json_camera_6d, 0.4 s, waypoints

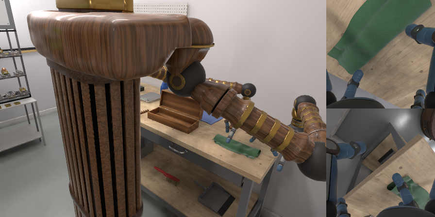R 606 240 1052, -3 92 40, -74 -29 61, 84, tips 0 -52 179, 146 0 158, 0 52 179, -146 0 158. L 459 159 1302, -3 91 40, -73 -30 62, 130, tips 0 75 179, 146 0 157, 0 -75 179, -146 0 158. Base. Camera 724, 3 -92 -40
{"right": {"position": [0.606, 0.240, 1.052], "rotation": [-0.673, 0.276, -0.686, -0.739, -0.292, 0.608], "gripper": 0.084, "thumb": [0.000, -0.052, 0.179], "index": [0.146, 0.000, 0.158], "middle": [0.000, 0.052, 0.179], "ring": [-0.146, 0.000, 0.158]}, "left": {"position": [0.459, 0.159, 1.302], "rotation": [-0.683, 0.272, -0.678, -0.729, -0.298, 0.616], "gripper": 0.130, "thumb": [0.000, 0.075, 0.179], "index": [0.146, 0.000, 0.157], "middle": [0.000, -0.075, 0.179], "ring": [-0.146, 0.000, 0.158]}, "base": [0.000, 0.000, 0.000]}

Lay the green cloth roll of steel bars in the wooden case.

{"right": {"position": [0.595, 0.234, 1.076], "rotation": [-0.804, 0.213, -0.555, -0.594, -0.342, 0.728], "gripper": 0.084, "thumb": [0.000, -0.052, 0.179], "index": [0.145, 0.000, 0.158], "middle": [0.000, 0.052, 0.178], "ring": [-0.146, 0.000, 0.158]}, "left": {"position": [0.442, 0.154, 1.311], "rotation": [-0.420, 0.350, -0.837, -0.907, -0.200, 0.372], "gripper": 0.102, "thumb": [0.000, 0.059, 0.179], "index": [0.146, 0.000, 0.157], "middle": [0.000, -0.060, 0.179], "ring": [-0.146, 0.000, 0.158]}, "base": [0.000, 0.000, 0.000]}
